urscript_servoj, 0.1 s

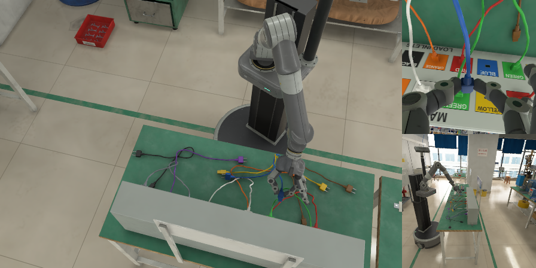R joints -33 31 20 119 -102 29 10, 504 412 1002, 53 20 -82, -44 90 -6, 14, tips 0 -23 174, 30 95 176, 0 15 178, -30 102 174. Torso joints 843. Base. Camera 1091 554 2471, -35 -35 -87, -64 77 -5
servoj([-0.5755, 0.5435, 0.3456, 2.0800, -1.7729, 0.4976, 0.1753])
rq_move(231)
set_thumb([0.000, -0.023, 0.174])
set_index([0.030, 0.095, 0.176])
set_middle([0.000, 0.015, 0.178])
set_ring([-0.030, 0.102, 0.174])
set_torso([0.843])
set_base([0.000, 0.000, 0.0000])

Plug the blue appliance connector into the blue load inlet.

servoj([-0.5518, 0.6262, 0.3542, 2.0823, -2.1118, 0.4558, 0.3786])
rq_move(255)
set_thumb([0.000, 0.012, 0.157])
set_middle([0.000, -0.037, 0.141])
set_ring([-0.030, 0.108, 0.170])
set_base([0.000, 0.000, 0.0002])
